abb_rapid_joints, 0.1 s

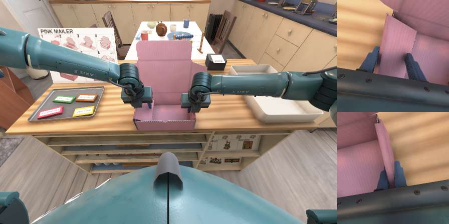R joints 87 32 -102 101 -115 72 75, 510 -108 839, 34 -1 -94, 1 -100 1, 9. L joints 110 27 -126 104 -99 54 81, 509 115 868, 33 -2 -94, 2 -100 3, 56. Torso joints 347. Base. Head 0 48. Camera 108 -1 1273, 67 0 -74, 0 -100 0
T_ROB_R: MoveAbsJ [87.0,31.6,-102.2,101.3,-115.0,71.7,75.4], vmax, fine, tool0;
T_ROB_R: g_MoveTo 8.7;
T_ROB_L: MoveAbsJ [109.9,26.9,-126.4,103.6,-99.1,53.8,80.9], vmax, fine, tool0;
T_ROB_L: g_MoveTo 56.0;
Set_torso [347.2];
Set_base [0.0,0.0,0.0];
Set_head [-0.1,48.1];

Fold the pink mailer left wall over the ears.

T_ROB_R: MoveAbsJ [87.1,31.5,-102.2,101.3,-114.9,71.8,75.3], vmax, fine, tool0;
T_ROB_R: g_MoveTo 0.0;
T_ROB_L: MoveAbsJ [108.0,26.2,-127.0,103.0,-101.5,54.9,81.9], vmax, fine, tool0;
T_ROB_L: g_MoveTo 46.0;
